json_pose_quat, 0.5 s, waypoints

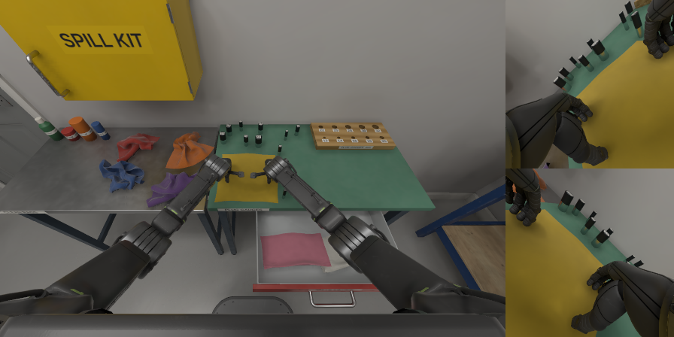R 607 -67 833, 3 0 -100, 100 0 3, 52, tips 12 7 105, 17 71 105, 3 72 105, -11 70 102, -23 71 91. L 612 104 833, 3 0 -100, -100 0 -3, 52, tips 12 -7 104, 17 -72 105, 3 -72 105, -11 -70 102, -22 -71 92. Base. Head 0 52. Camera 128 0 1496, 61 0 -79, 0 -100 0
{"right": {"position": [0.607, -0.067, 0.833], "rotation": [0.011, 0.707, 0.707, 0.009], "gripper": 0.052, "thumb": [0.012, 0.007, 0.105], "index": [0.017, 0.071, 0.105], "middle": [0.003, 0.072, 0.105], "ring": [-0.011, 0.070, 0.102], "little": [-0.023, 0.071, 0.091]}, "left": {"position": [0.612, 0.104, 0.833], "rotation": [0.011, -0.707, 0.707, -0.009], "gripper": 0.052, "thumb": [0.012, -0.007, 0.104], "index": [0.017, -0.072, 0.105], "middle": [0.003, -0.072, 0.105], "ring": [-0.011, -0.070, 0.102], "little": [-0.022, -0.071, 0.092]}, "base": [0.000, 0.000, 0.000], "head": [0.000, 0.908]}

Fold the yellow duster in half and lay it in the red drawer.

{"right": {"position": [0.613, -0.067, 0.831], "gripper": 0.033, "thumb": [0.013, 0.018, 0.104], "index": [0.017, 0.063, 0.105], "middle": [0.003, 0.067, 0.105], "ring": [-0.011, 0.063, 0.103], "little": [-0.023, 0.065, 0.091]}, "left": {"position": [0.618, 0.105, 0.831], "rotation": [0.013, -0.707, 0.707, -0.011], "gripper": 0.042, "thumb": [0.013, -0.017, 0.104], "index": [0.017, -0.064, 0.105], "middle": [0.003, -0.069, 0.105], "ring": [-0.011, -0.064, 0.102], "little": [-0.023, -0.066, 0.092]}, "head": [-0.002, 0.908]}
